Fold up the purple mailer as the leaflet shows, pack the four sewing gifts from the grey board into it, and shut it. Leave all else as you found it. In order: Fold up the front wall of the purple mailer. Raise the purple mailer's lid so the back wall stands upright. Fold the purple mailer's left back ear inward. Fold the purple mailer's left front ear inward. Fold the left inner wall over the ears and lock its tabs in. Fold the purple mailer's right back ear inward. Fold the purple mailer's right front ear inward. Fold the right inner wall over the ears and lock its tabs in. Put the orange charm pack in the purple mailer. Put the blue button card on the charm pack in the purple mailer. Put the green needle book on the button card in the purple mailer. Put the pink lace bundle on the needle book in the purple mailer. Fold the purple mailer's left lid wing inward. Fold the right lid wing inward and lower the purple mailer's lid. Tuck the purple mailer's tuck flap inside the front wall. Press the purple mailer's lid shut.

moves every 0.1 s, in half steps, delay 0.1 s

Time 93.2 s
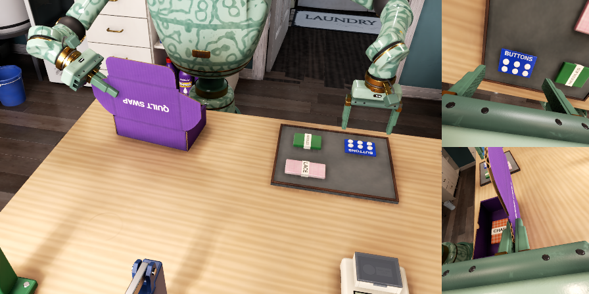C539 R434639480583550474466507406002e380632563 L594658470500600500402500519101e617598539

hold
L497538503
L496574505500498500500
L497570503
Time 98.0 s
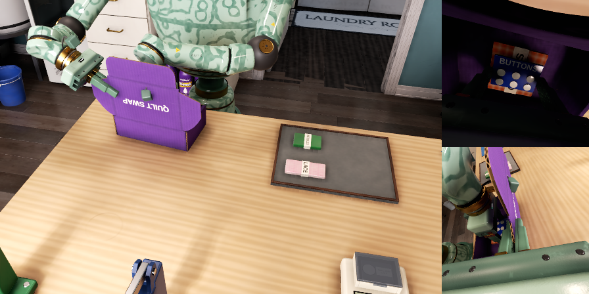C539 R434639480583550474466507406002e381632564 L456671494500600500406500534079e527623509

hold
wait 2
L502500501500500500513
hold
hold
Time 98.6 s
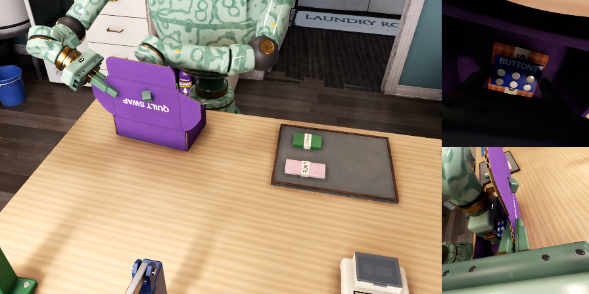C539 R434639480583550474466507406002e380632564 L456671494500600500406500534092e527623509

L500500500
L502478501
L505436504
L520416501
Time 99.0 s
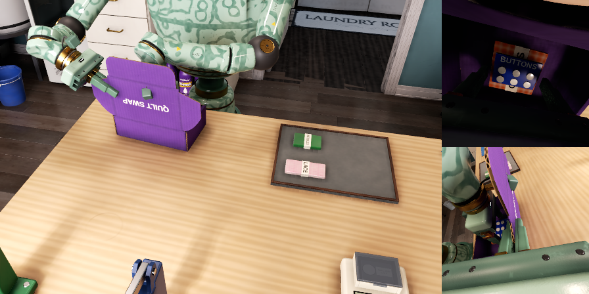C539 R434639480583550474466507406002e380632564 L457665494500600500406500534092e528620506

L542426494
L564448487e559474472
L582470478e575488480
L592486473e586494489
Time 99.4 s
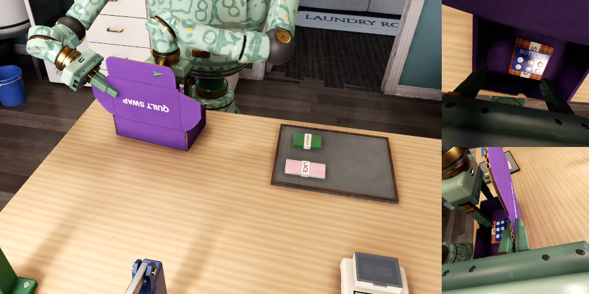C539 R434639480583550474466507406002e380632564 L470653492500600499406500534092e540614500

L596494469e588498496
L596498469e587500503
L596500469e584500509
L597500473e583500514
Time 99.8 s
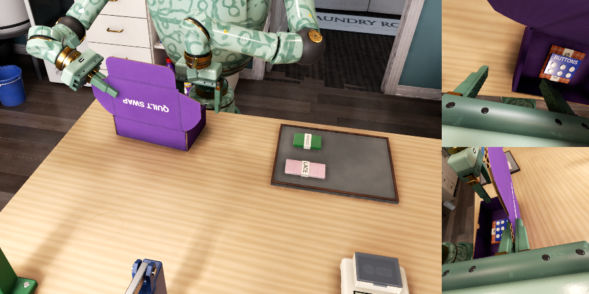C539 R434639480583550474466507406002e381632564 L491652485499600500406500534092e559614501

L598504479501498498500e582502521
L597506483501496498497e581502525
L597508489500494500500e580500532
L597510491498494499500e578500538
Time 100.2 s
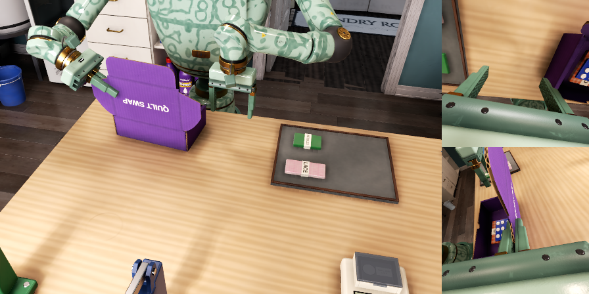C539 R434639480583550474466507406002e380632564 L512653481499600500405499531089e578615507

L597510491500494497500e573498541
L597510491501494498500
L597510491500494500500
L597510491500494500496
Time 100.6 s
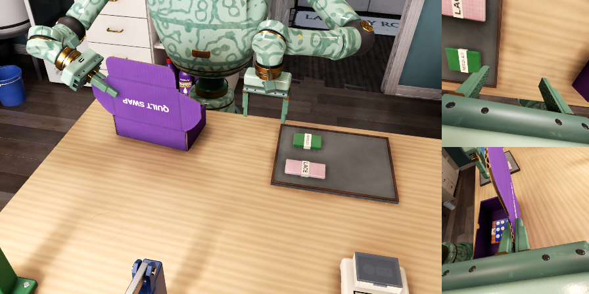C539 R434639480583550474466507406002e380632564 L534656479500600500404500527089e594613517

L599508493501494498500e558488550
L597508491501494498500
L597510491498494499500
L575508493498496499500
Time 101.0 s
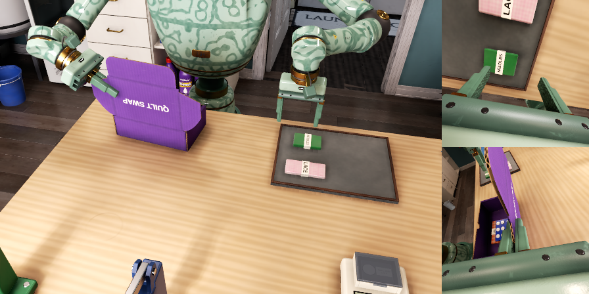C539 R434639480583550474466507406002e381632564 L555658477500600500403500523085e606609528

L534502497
hold
L500498500
hold
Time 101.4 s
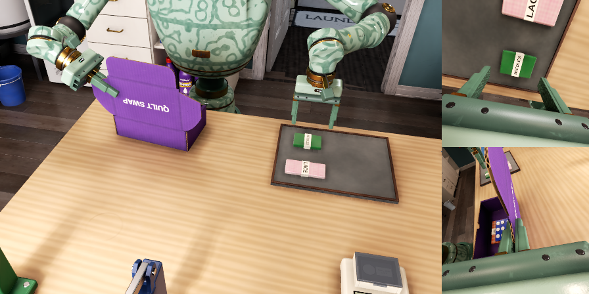C539 R434639480583550474466507406002e381632564 L560658476500600500402500522085e608608530

L499502502500508500497
L499506502500522500497
L499506502500532500500
L499506502500536500500
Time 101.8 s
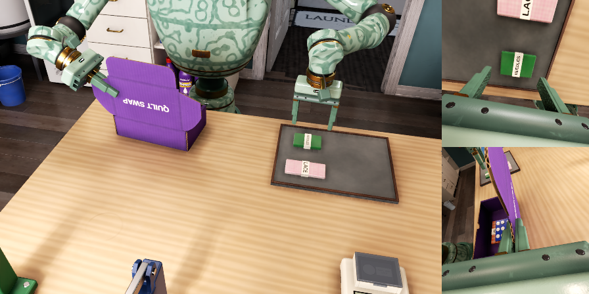C539 R434639480583550474466507406002e381632564 L560659476500600500407500536082e608609530

L499508502500538500500
L500508500501536498500e493516502
L499506502501536498500
L497506500500536500500
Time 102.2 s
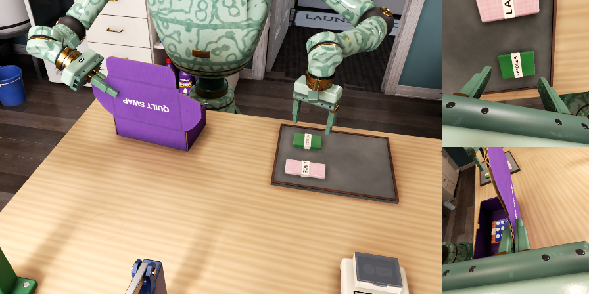C539 R434639480583550474466507406002e381632564 L560661477500600500421500561082e607611531

L500506500500536500497
L499508502500536500500
L499508502500536500500
L499508502500536500500
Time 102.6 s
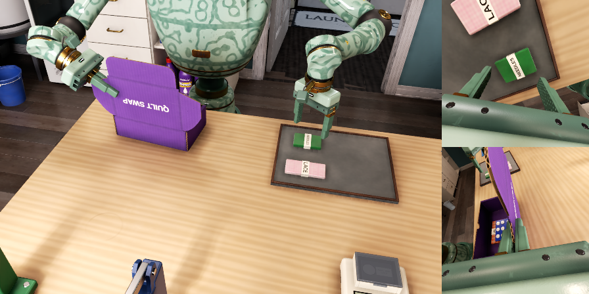C539 R434639480583550474466507406002e381632564 L559663477500600500441500581082e606613531

L499506502500536500496
L500506500500536500500
L500508500500536500500
L499508502500536500500e493514505
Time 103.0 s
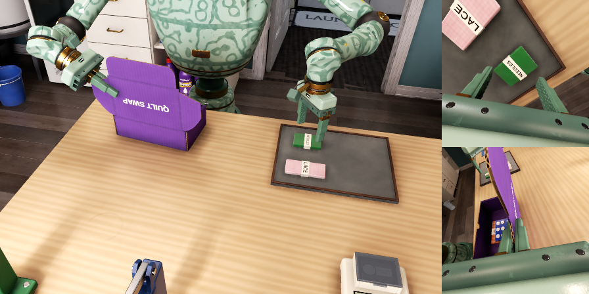C539 R434639480583550474466507406002e381632564 L559664477500600500466500594078e606614532

L499506502500536500500
L499506502500536500500
L499508502500536500497
L500506500500536500500
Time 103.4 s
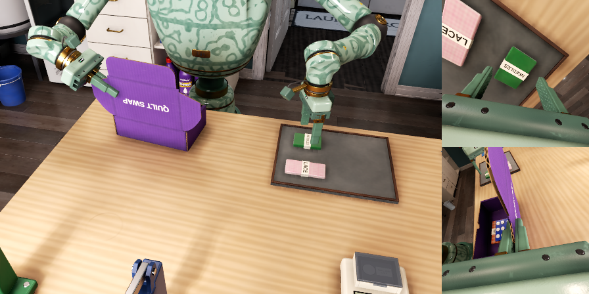C539 R434639480583550474466507406002e381632564 L559666477500600500494500600075e605617533

L500506500498536499500
L499508502498536499500
L499516502500528500500
L499530502e489524509
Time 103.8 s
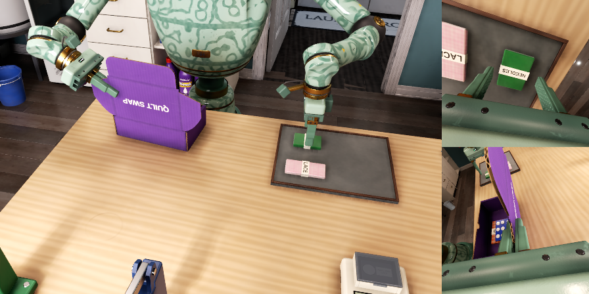C539 R434639480583550474466507406002e381632564 L559669477500600500519500598075e604618533

L500530500
L502514501
L500502500500500500500
hold
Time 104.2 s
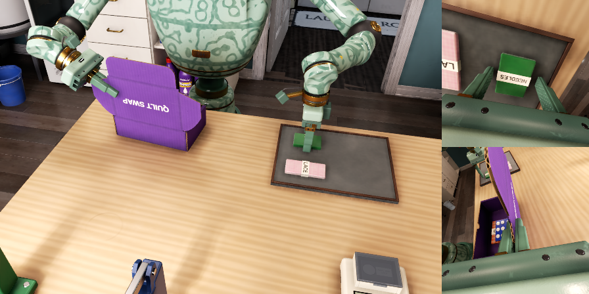C539 R434639480583550474466507406002e381632564 L559673477500600500520500598075e603621534

L500498500500500500476
hold
hold
hold
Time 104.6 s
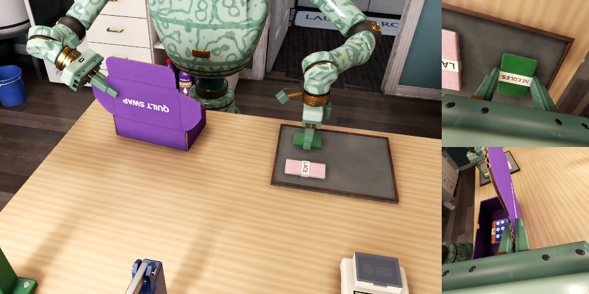C539 R434639480583550474466507406002e381632564 L559673477500600500520500598054e603621534

hold
L499500502500500500496
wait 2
L499474502500498500500
L492448501500490500500
L469436502500468500500
L445436503500444500500
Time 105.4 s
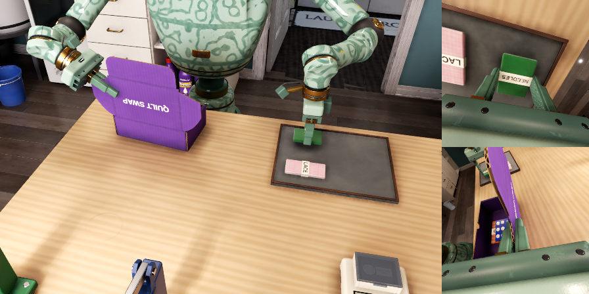C539 R434639480583550474466507406002e381632564 L557665477500600500514500599054e604617531

L429446502500434500500
L422458504502432501500
L414472505500432503500
L404484504499432502500e444500446
